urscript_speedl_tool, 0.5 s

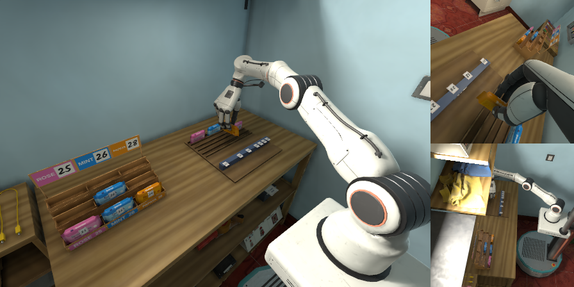R 95 527 894, 7 99 11, -63 13 -76, 17, tips 22 44 177, 33 83 178, 9 83 178, -14 60 80, -31 60 72. Base. Camera 1493, 2 59 81, 100 -4 0

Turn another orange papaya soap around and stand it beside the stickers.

speedl(in_tool([0.068, 0.041, 0.036, -0.07, -0.27, -1.79]), a=5)
rq_move(250)
set_thumb([0.000, 0.000, 0.000])
set_index([0.000, 0.000, 0.000])
set_middle([0.000, 0.000, 0.000])
set_ring([0.000, 0.000, 0.000])
set_little([0.000, 0.000, 0.000])
set_base([0.000, 0.000, 0.000])
